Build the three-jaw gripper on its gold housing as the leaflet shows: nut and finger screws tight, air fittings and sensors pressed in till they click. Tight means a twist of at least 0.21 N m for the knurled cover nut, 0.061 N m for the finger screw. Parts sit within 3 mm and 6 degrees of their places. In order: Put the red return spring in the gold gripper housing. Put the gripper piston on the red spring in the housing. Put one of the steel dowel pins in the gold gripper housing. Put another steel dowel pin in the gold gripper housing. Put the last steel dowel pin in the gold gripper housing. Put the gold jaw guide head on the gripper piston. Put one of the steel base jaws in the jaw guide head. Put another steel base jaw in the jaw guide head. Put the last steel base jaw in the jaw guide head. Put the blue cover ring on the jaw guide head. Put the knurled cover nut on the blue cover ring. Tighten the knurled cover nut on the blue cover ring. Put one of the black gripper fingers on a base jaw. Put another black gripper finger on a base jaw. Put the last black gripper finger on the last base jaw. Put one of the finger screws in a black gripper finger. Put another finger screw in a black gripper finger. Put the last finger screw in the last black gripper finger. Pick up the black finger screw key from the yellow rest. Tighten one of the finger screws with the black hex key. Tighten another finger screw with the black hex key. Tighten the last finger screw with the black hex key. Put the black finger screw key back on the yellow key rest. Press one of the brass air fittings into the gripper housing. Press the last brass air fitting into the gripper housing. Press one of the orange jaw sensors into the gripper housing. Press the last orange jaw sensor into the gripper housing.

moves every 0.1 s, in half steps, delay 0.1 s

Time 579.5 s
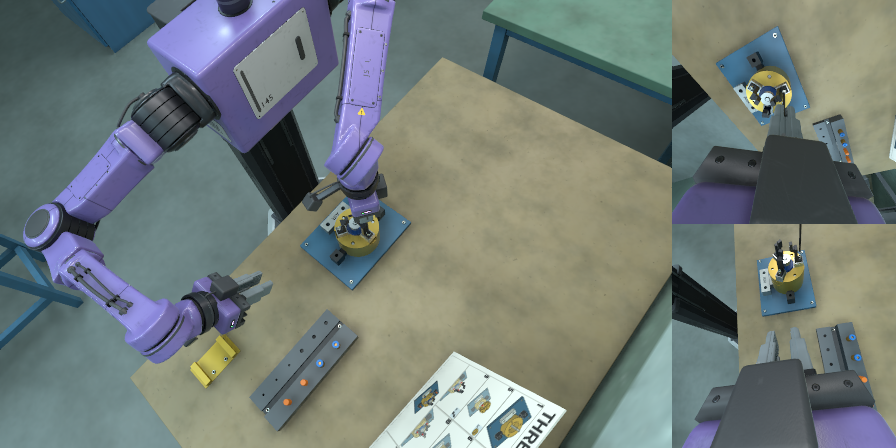C564 R438680305548570552574500433020e345652325 L488683337500600501524501403003e501596413

L500514500500464500500
L502512501500480500500
L502510501
hold
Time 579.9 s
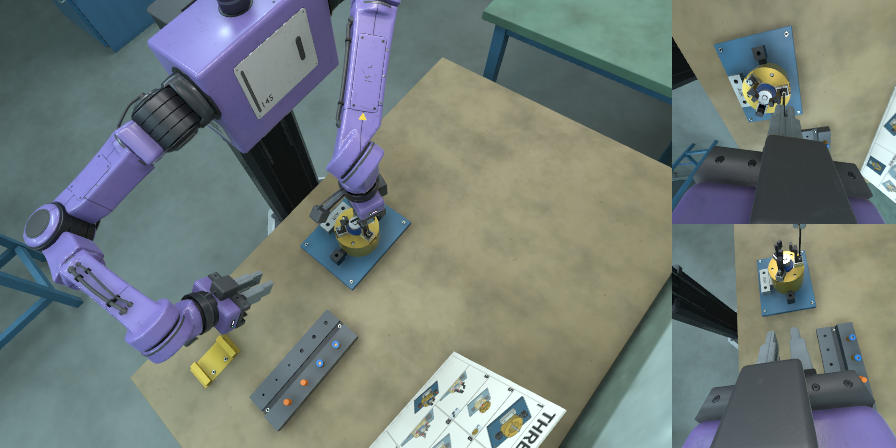C564 R438680305548570552574500433020e345652325 L488685337500600500544500410003e502597412

hold
L500506500
hold
hold
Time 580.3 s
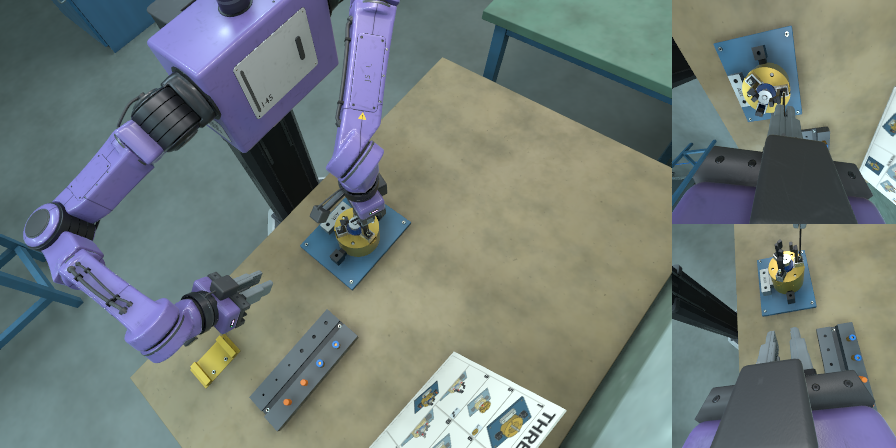C564 R438680305548571552574500433020e345652325 L488685337500600500544500410003e502597412

L500502500
L500498500
L500496500
L502498501
L501502503
L501508503
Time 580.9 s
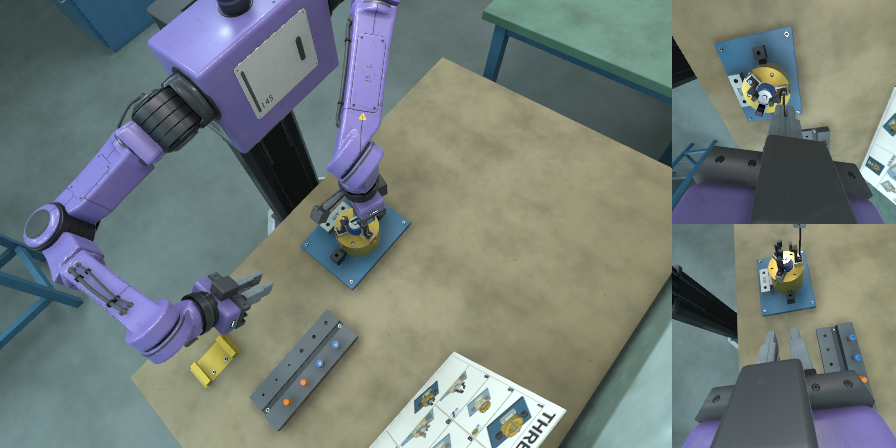C564 R438680304548570552574500433020e345652325 L488685336500600501544501410003e502597413

hold
hold
hold
L500502500
L500498500
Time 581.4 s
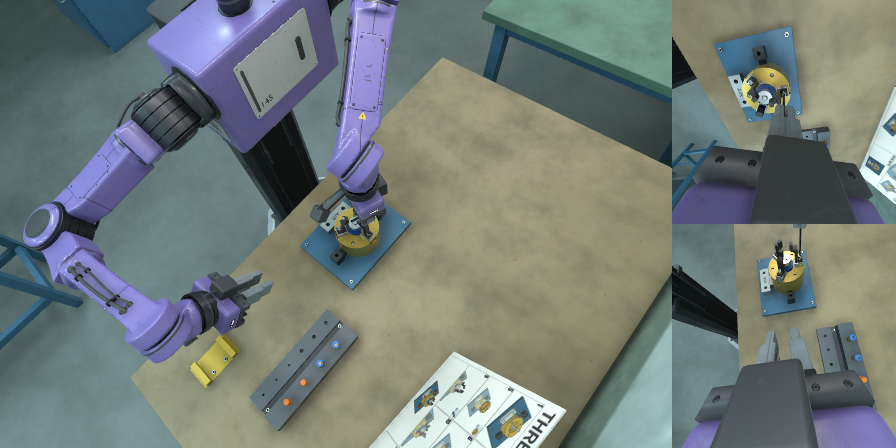C564 R438680305548571552574500433020e345652325 L488685337500600500544500410003e502597413

L498496499
L498498499
L498502499
L500508500
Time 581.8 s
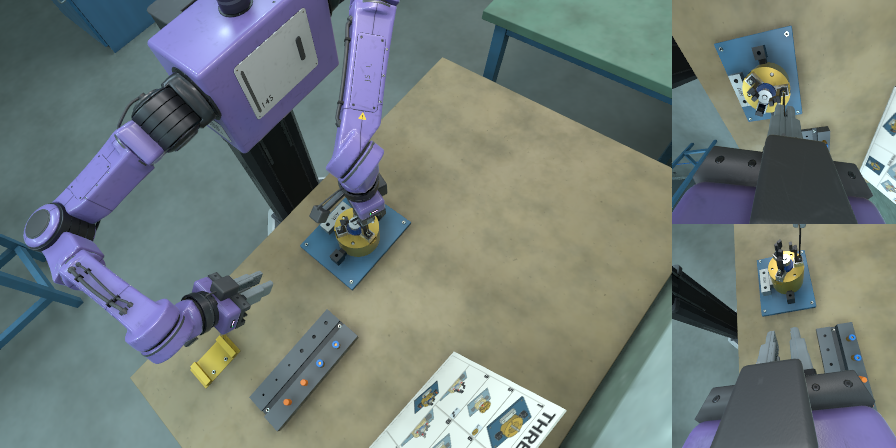C564 R438680305548570552574500433020e345652325 L488685337500600501544501410003e502597413

L500508500
hold
hold
hold
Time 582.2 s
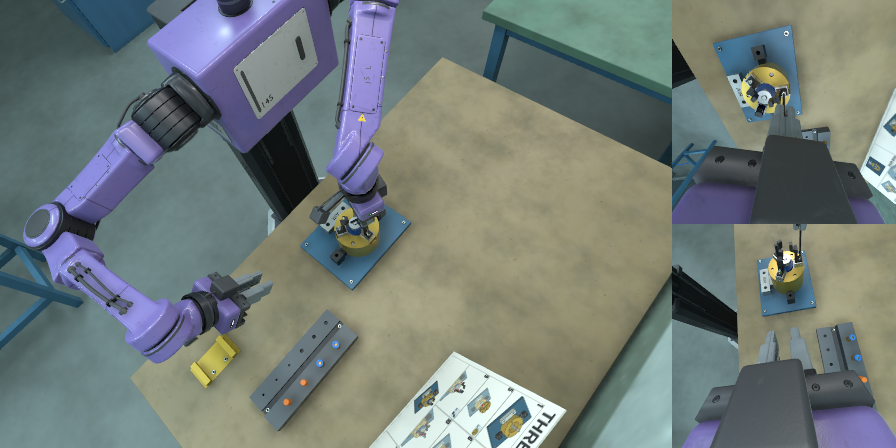C564 R438680305548571552574500433020e345652325 L488686336500600500544500410003e502597412

hold
L500502500500546500500e523512501
L500502500500594500500
L500502500499628502500
L502502501501636503500e553536500
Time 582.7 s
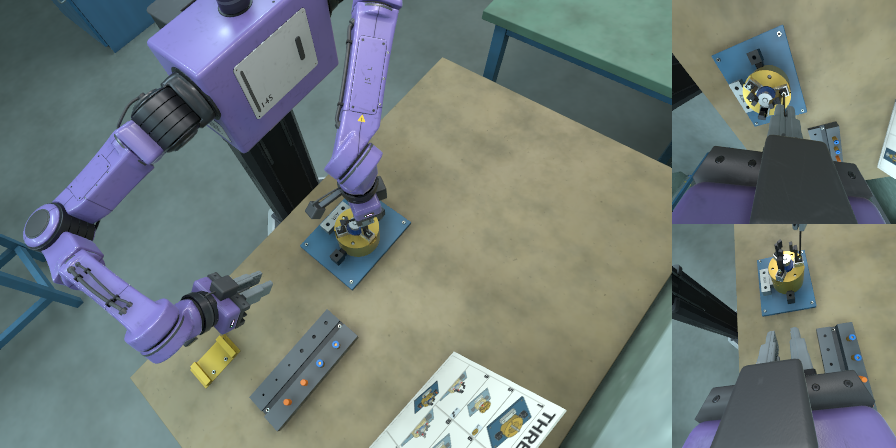C564 R438680305548570552574500433020e345652325 L488686336501600500511500401003e506600412

L502502501501638503500
L500502500502638501500e549546500
L500502500500638500500
L500502500500638500500e540550498
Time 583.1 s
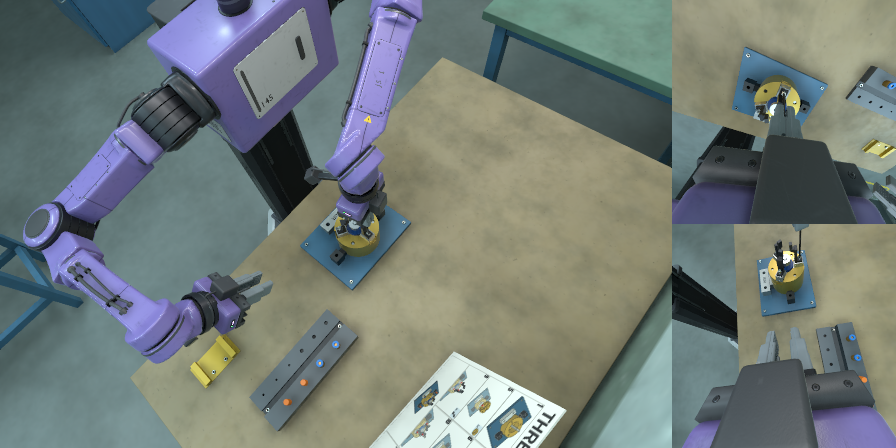C564 R438680305548571552574500433020e345652326 L488686336500600500441500419003e513605412

L500502500502638501500
L500502500502638501500e533552498
L500502500502638501500
L502502501499636502500e528550498
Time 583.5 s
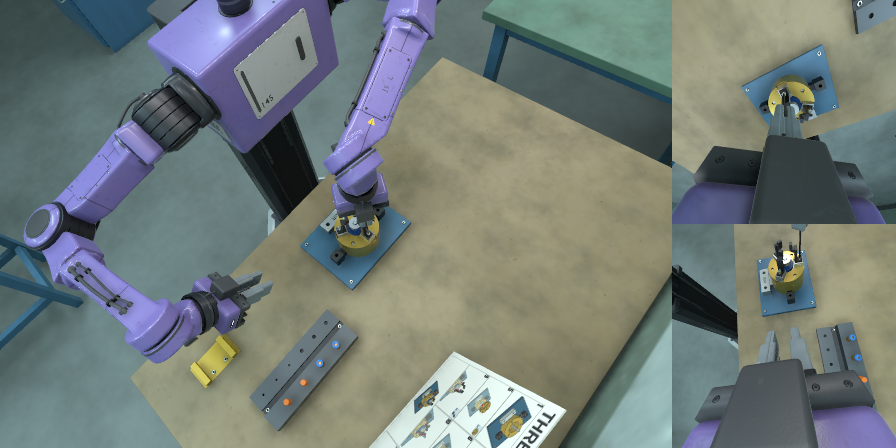C564 R438680305548570552574500433020e345652325 L488686336500600501400500503003e520615412

L502502501499636502500
L502502501499636502500e523552499
L500502500500638500500
L500502500500638500500e514552497
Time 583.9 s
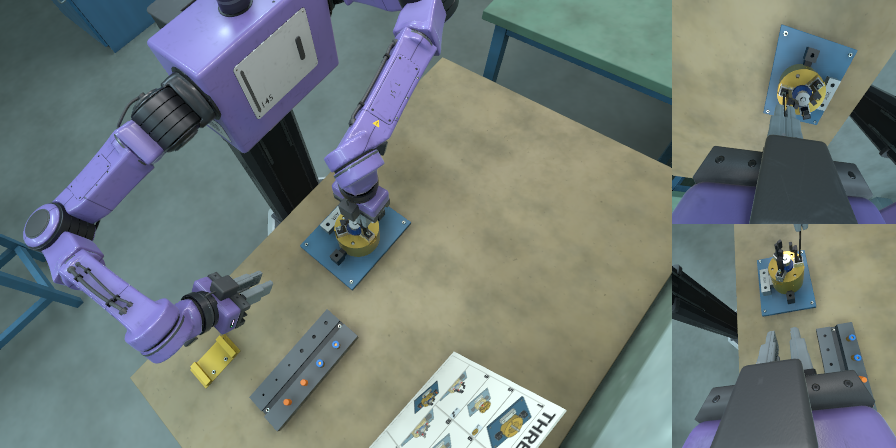C564 R438680305548571552574500433020e345652325 L488686336500600500428500570003e524622412

L500502500500636500500
L499502502499636502500e511554498
L499502502499636502500
L499502502501638503500e506554499
